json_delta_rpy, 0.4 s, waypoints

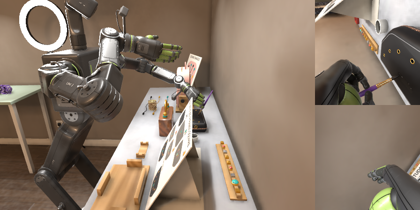R 412 -19 509, 45 89 -2, 82 -43 -38, 96, tips 15 -12 123, 21 106 124, 4 106 125, -13 107 122, -28 104 102. L 561 319 119, 82 3 -58, -6 100 -2, 0, tips 18 -35 107, 19 -54 108, 7 -45 63, -10 -43 56, -22 -42 51. Base. Camera 557 -863 577, -21 91 -35, 98 21 -5

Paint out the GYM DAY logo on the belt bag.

{"right": {"position": {"x": 0.1, "y": -0.2, "z": 0.0}, "rotation": {"roll": 0.1, "pitch": 0.0, "yaw": 0.0}}, "left": {"position": {"x": 0.0, "y": -2.9, "z": 7.2}, "thumb": {"thumb_x": 1.5, "thumb_y": -9.1, "thumb_z": -4.0}, "index": {"index_x": 2.1, "index_y": 9.8, "index_z": -6.5}, "middle": {"middle_x": 0.0, "middle_y": -0.1, "middle_z": 0.0}, "ring": {"ring_x": -0.5, "ring_y": 0.5, "ring_z": 0.4}, "little": {"little_x": 0.3, "little_y": 0.0, "little_z": -0.1}}}
